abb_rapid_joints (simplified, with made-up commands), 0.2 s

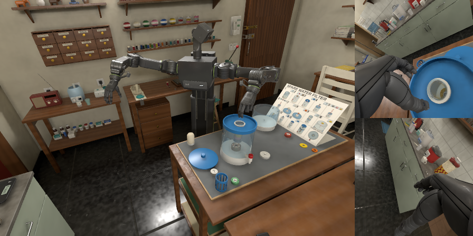R joints 124 57 -117 84 -89 60 -153, 611 -354 1133, 1 0 -100, 100 0 1, 81, tips 13 -10 103, 18 89 104, 3 90 105, -11 90 102, -24 88 86. L joints 80 87 -66 110 89 -67 7, 478 392 1078, 0 1 -100, -96 29 0, 58, tips 12 -4 105, 20 -75 106, 6 -74 105, -9 -34 52, -19 -33 47. Torso joints 722. Base. Camera 1368 412 1570, -78 -36 -52, -39 92 -7
T_ROB_R: MoveAbsJ [124.2,57.4,-116.6,83.9,-88.7,60.4,-153.5], v10, fine, tool0;
T_ROB_R: g_MoveTo 80.6;
T_ROB_R: Set_thumb [12.5,-10.4,103.3];
T_ROB_R: Set_index [17.7,89.0,104.3];
T_ROB_R: Set_middle [3.3,89.6,105.3];
T_ROB_R: Set_ring [-10.5,89.9,102.2];
T_ROB_R: Set_little [-23.7,87.8,85.8];
T_ROB_L: MoveAbsJ [80.1,86.9,-66.0,110.0,89.4,-66.6,6.6], v10, fine, tool0;
T_ROB_L: g_MoveTo 58.3;
T_ROB_L: Set_thumb [12.4,-3.6,104.6];
T_ROB_L: Set_index [20.1,-74.6,105.5];
T_ROB_L: Set_middle [5.6,-74.4,105.2];
T_ROB_L: Set_ring [-8.7,-34.3,51.6];
T_ROB_L: Set_little [-18.7,-33.4,46.5];
Set_torso [722.1];
Set_base [0.0,0.0,0.0];

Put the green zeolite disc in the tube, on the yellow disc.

T_ROB_L: MoveAbsJ [82.2,85.5,-64.1,107.5,82.6,-72.4,18.4], v150, fine, tool0;
T_ROB_L: g_MoveTo 58.5;
T_ROB_L: Set_thumb [12.6,-3.2,104.6];
T_ROB_L: Set_index [20.1,-74.3,105.4];
T_ROB_L: Set_middle [5.6,-74.7,105.3];
T_ROB_L: Set_ring [-8.7,-34.3,53.3];
T_ROB_L: Set_little [-17.6,-33.2,47.5];
Set_base [0.1,-0.1,0.0];
